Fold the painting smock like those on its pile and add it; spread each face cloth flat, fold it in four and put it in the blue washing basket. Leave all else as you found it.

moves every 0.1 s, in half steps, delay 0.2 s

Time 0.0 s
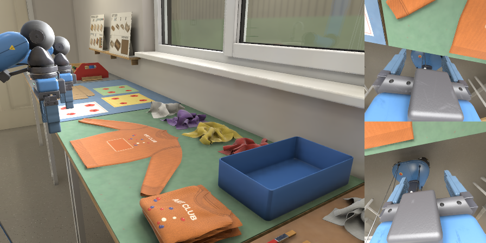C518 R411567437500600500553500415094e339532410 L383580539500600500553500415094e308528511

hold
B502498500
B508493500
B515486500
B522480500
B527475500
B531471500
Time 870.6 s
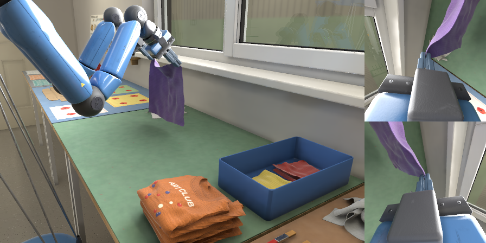C518 R497537528560571537560430537002e428556467 L469536574560571537439570463002e385556537

B500490500
B500481500
B500471499
B499463499
B499455499
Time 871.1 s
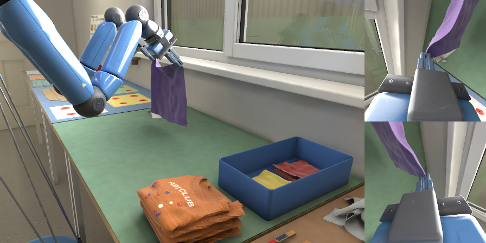C518 R499537524560571537560430538002e430556463 L471536570560571536440570463002e387556533

L501498494 B500450499
B500445499
B499442500
B499440500
B500440499
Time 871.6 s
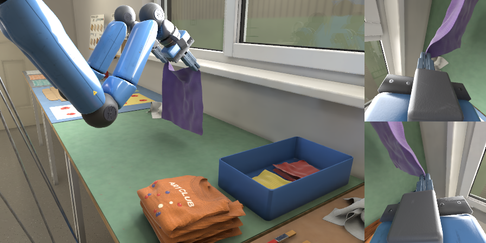C518 R514537499560571537560430537002e443556441 L486536545560571536439570463002e401556511

B500442499
B499444499
B499448499
B500454499
B500461499
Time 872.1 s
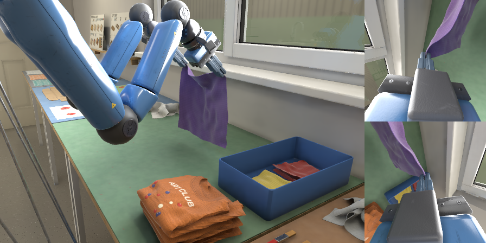C518 R531537471560571537561430537002e460556413 L504536517560571536439570463002e418556483

B499468500
B499476500
L495498503500500498500 B500486500
hold
L497500506
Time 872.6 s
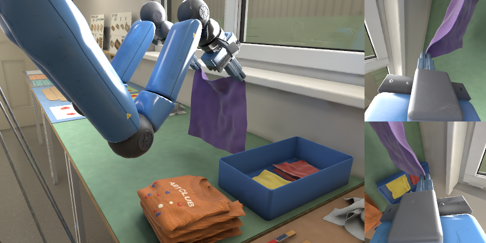C518 R541537454560571537561430537002e471556395 L513536501560571537439570464002e429556465

hold
hold
hold
hold
hold
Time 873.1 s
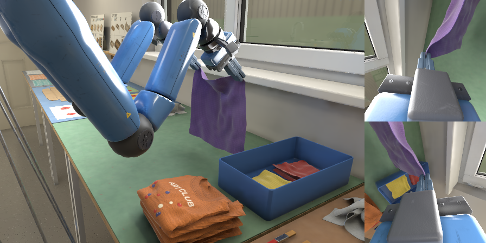C518 R541537455560571536561430537002e471556394 L513536502561571536440571463002e429556465

hold
hold
hold
hold
hold
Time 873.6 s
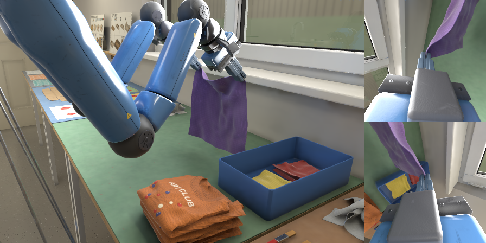C518 R541537455560571537561430537002e472556394 L513536501561571536440571463002e429556464

hold
hold
hold
hold
hold
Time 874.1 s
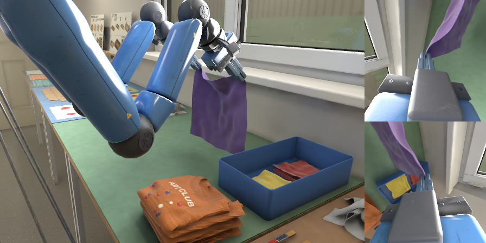C518 R541537455560571537561430537002e472556394 L513536501561571537439571464002e429556464

hold
hold
hold
R499500504 L499500504
R499500508 L499500508
R500500512 L498500514
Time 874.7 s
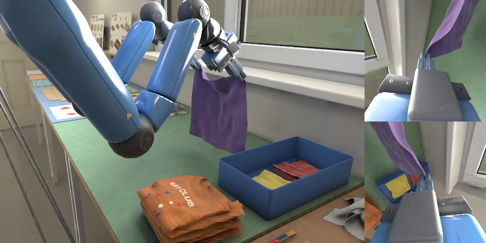C518 R541537455560571537561430537002e472556394 L513536501561571537439571464002e429556464

R500500516 L495502521
R499502522 L494504527
R498502526 L495504532
R500500528 L495504534
R499502530 L495504536500498500500
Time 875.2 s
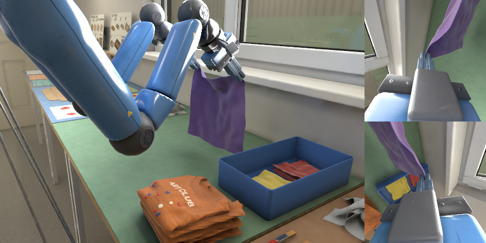C518 R541538459560571537561430537002e472555396 L513537506561571536439571464002e428556467

R499502532 L495504536
R499502530500498498500 L495504536
R498502528 L493504535
R498502526 L493502531
R498502524 L496502528
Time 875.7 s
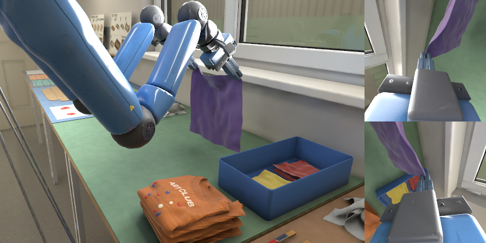C518 R541538467560571537560429537002e472553400 L511538516560571537440571463002e427556471

R499500520 L496502524
R500500514 L497500518
R501500508 L498500510
hold
hold
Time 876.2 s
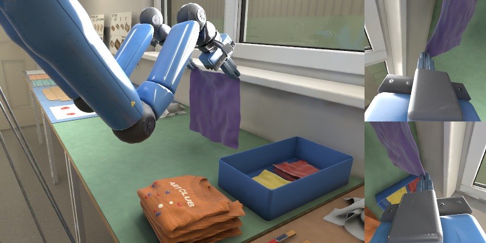C518 R541539473560571537560429537002e472551403 L510539523560571537440571463002e427555474

hold
hold
hold
hold
hold
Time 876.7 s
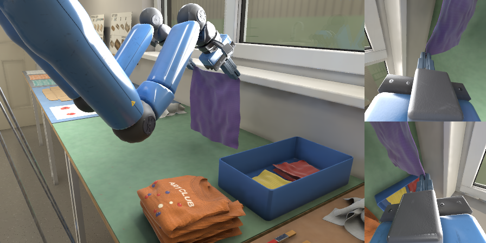C518 R541539474560571537560429537002e472551403 L510539523560571537440571463002e426555474

hold
hold
hold
hold
hold
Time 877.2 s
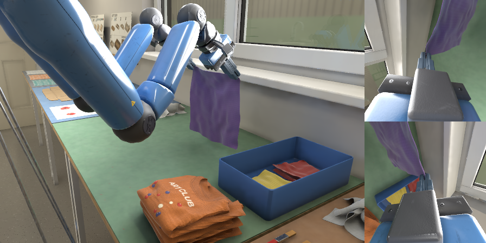C518 R541539474560571537560429537002e472551403 L510539523560571537440571463002e426555474

hold
R492508497 L495508495
R487516492 L487516490
R482522487 L480522487
R476526482 L476524484
R474524482 L476524484
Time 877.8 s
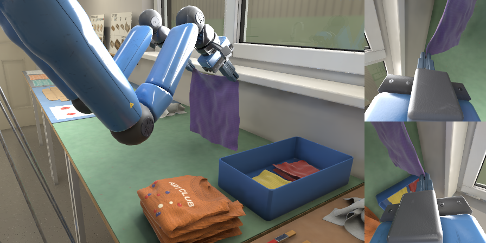C518 R539541473560571537560429537002e470553402 L509541522560571537440571463002e425556473

R474520484500500502500 L476520484
R474516486 L474518484
R474516484 L472516484
R472518482 L472516482
R471518481 L472518482
